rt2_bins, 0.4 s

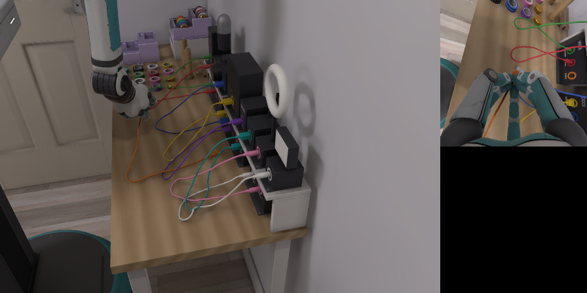R 446 129 91, 25 65 -72, 81 -54 -22, 9, tips 0 -13 144, 10 -4 143, 7 10 144, -6 11 144, -11 -5 144. Base. Camera 469 -896 682, 16 78 -60, 97 -22 -2

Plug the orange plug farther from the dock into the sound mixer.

0 150 153 136 129 127 77 255 128 128 128 128 128 128 128 128 128 128 128 128 128 128 128 128 128 128
